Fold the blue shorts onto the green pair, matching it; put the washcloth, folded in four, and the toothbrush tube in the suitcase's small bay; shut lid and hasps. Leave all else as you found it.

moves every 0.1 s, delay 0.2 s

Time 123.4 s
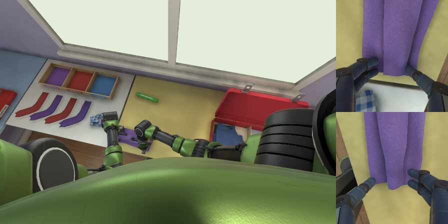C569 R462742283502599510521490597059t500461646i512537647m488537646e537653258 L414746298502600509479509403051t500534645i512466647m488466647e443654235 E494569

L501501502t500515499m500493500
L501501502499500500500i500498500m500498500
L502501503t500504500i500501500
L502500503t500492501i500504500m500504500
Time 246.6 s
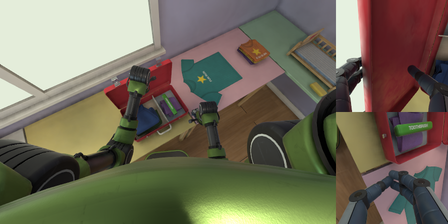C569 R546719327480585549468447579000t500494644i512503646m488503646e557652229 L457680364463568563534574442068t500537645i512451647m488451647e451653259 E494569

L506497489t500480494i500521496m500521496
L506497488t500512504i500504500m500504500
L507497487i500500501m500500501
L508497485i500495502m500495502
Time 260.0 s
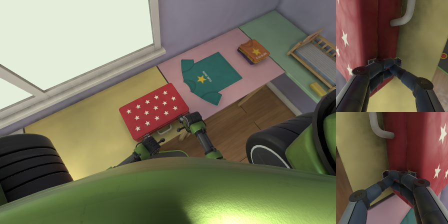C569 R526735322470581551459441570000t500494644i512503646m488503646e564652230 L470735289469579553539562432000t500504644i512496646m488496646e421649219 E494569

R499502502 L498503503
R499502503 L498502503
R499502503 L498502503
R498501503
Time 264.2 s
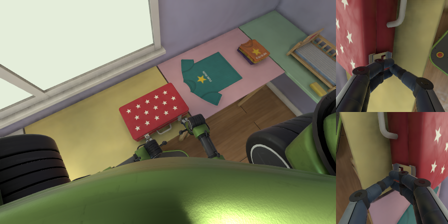C569 R529731317470581551459441570000t500493645i512504646m488504646e565650223 L473731285469579553539562432000t500506645i512494646m488494646e417648221 E494569

R500493498t500476497i500524498m500524497 L500493499499500500500t500524497
R500492498i500515498m500512498 L500492499t500512498
R500491498499500500500i500509498 L501491499498500499500
R500490498498500499500 L501490498
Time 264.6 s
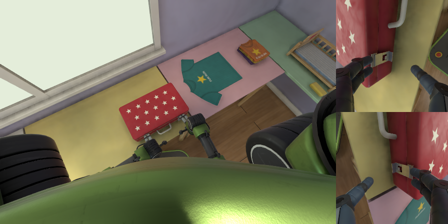C569 R529729317471581550459442570075t500453647i512544648m488547648e566650223 L474729284470580552540560431079t500548647i512452648m488452648e416648220 E494569

R500488498t500499500 L501488498498500499500
R500487497 L501487498498500499500
R500487497499500499500 L501486498498500499500
R500486496498500499500 L502485498498500499500
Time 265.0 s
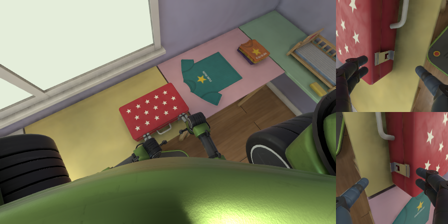C569 R529725316471583549458444571089t500446645i512553647m488553647e566650223 L474725284471581551541559430090t500554646i512447647m488447647e416647219 E494569

R500485496498500499500 L502484498497500498500
R500484496498500499500 L502484498497500498500
R500484496498500499500 L502483497497500498500
R500483496498500499500 L502483497498500499500
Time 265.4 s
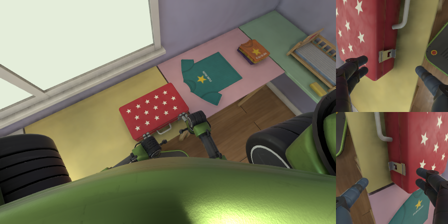C569 R529721315472584547458445572090t500446645i512553646m488553647e567649222 L474721283472583549541556428090t500554646i512447647m488447647e416647218 E494569

R500483496498500499500 L502483497498500499500
R500484496498500499500 L502484497498499499500
R500485496498500499500 L502484497498499499500
R500485496 L502485497
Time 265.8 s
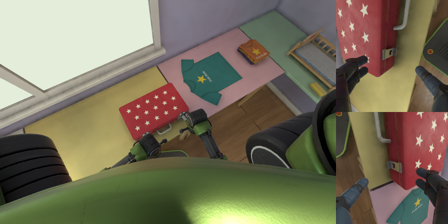C569 R529714313474585545457448574090t500446645i512553646m488553647e568649222 L475714282474585545543552426090t500554646i512447647m488447647e415646217 E494569

R500486496499500499500 L502485497498500499500
R499486496499500499500 L502487497
R499488496498500499500 L501487497
R500489497 L501489497499500500500
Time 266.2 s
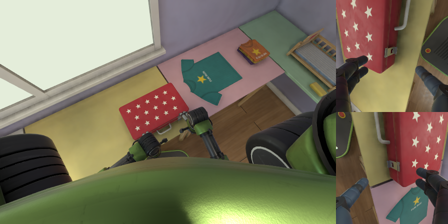C569 R529710312474586544457449575090t500446645i512553646m488553647e568649221 L476709281474586544544551426090t500554646i512447647m488447647e415646216 E494569

R500490497 L501490498
R500491497499500499500 L501492498499500500500
R500493497 L502492498499500499500
R500494498 L502493498
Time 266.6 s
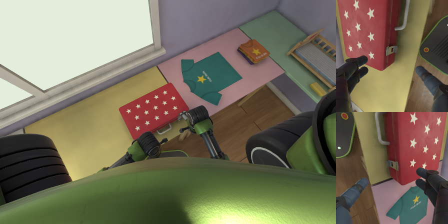C569 R529705311475587542456451575090t500446645i512553646m488553647e569649221 L476704280475587542544549425090t500554646i512447647m488447647e415646216 E494569

R499494498499500500500 L501494498
R499495498 L500495499499500500500
R500495499 L500495499
R500497499
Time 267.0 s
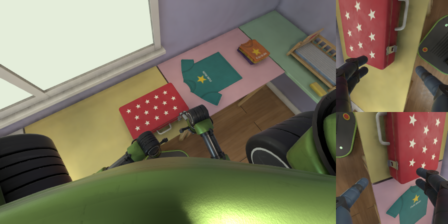C569 R529702310476588541456452576090t500446645i512553646m488553647e569649222 L477702280476588541544548424090t500554646i512447647m488447647e415646216 E494569

hold
hold
hold
hold
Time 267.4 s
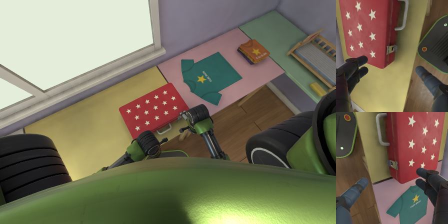C569 R529701310476588541456453576090t500446645i512553646m488553647e569649222 L477701279476588541544547424090t500554646i512447647m488447647e415646216 E494569

hold
hold
hold
hold
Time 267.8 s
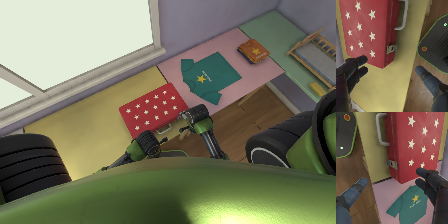C569 R529701310476588541456453576090t500446645i512553646m488553647e569649222 L477701279476588541544547424090t500554646i512447647m488447647e415646216 E494569

hold
hold
hold
hold
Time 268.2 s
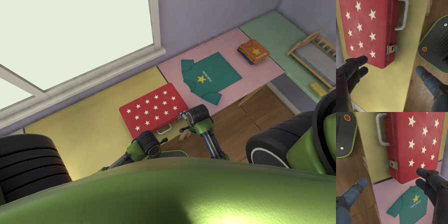C569 R529701310476588541456453576090t500446645i512553646m488553647e569649222 L477701279476588541544547424090t500554646i512447647m488447647e415646216 E494569

done
